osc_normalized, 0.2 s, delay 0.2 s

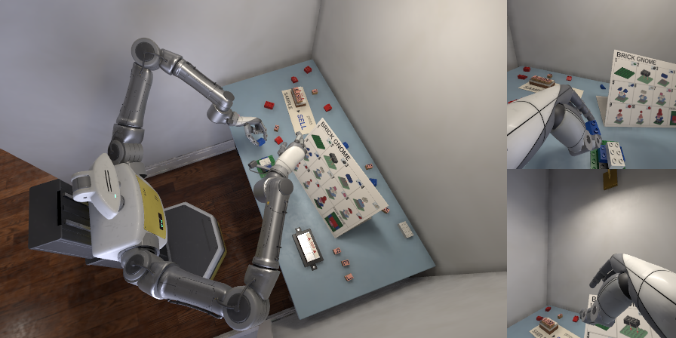R 707 24 1113, 34 75 -57, 82 6 56, 27, tips 14 21 135, 16 81 136, 7 47 80, -11 44 71. L 638 171 907, 21 -70 -69, -95 -30 2, 15, tips 15 -28 134, 16 -70 135, 7 -48 68, -11 -46 60. Base. Camera 463 -411 1959, 8 40 -91, 95 -32 -5

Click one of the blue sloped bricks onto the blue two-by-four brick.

[0.001, -0.003, 0.000, 0.000, 0.000, 0.000, 0.49, 0.000, 0.000, 0.000, 0.000, 0.000, 0.000, 0.000, 0.000, 0.000, 0.000, 0.000, 0.000, -0.001, -0.036, -0.115, 0.010, 0.013, -0.145, 1.00, 0.000, 0.006, -0.006, 0.000, 0.000, 0.000, 0.000, 0.000, 0.000, 0.000, 0.000, 0.000, 0.000, 0.000, 0.000]
